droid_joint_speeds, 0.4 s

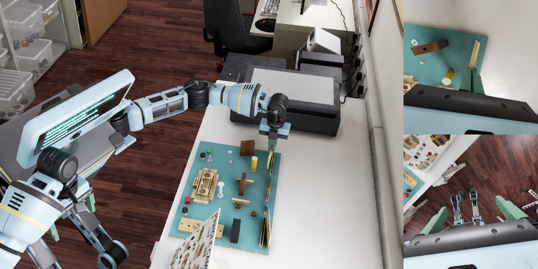R joints 140 31 -59 119 -55 115 -80, 340 -133 333, 0 0 -100, 0 -100 0, 110. L joints 127 74 -92 56 -90 91 -88, 482 692 98, 1 0 -100, 94 35 1, 3. Torso joints 301. Base. Camera 1047 -508 1257, -46 61 -65, 79 62 1

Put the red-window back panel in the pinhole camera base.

[-0.01, 0.00, 0.00, 0.00, 0.00, 0.00, 0.00, 0.00, 0.36, 0.19, -0.01, 0.59, -0.03, 0.36, 0.43, 1.00, 0.002, 0.000, 0.000, 0.000]
